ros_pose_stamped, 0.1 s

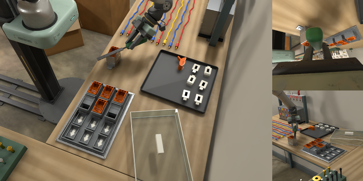R 499 9 103, -45 -58 -68, 76 -65 6, 26. Base. Camera 774 -690 814, -19 54 -82, 94 35 2
pose: {position: {x: 0.4995, y: 0.0089, z: 0.1028}, orientation: {x: 0.839, y: 0.372, z: -0.350, w: 0.189}}
gripper: {position: 0.0255}
base: {forward: 0.0000, left: 0.0000, turn_left: 0.000}

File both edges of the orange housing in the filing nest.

pose: {position: {x: 0.4925, y: -0.0136, z: 0.1057}, orientation: {x: 0.901, y: 0.212, z: -0.361, w: 0.111}}
gripper: {position: 0.0195}
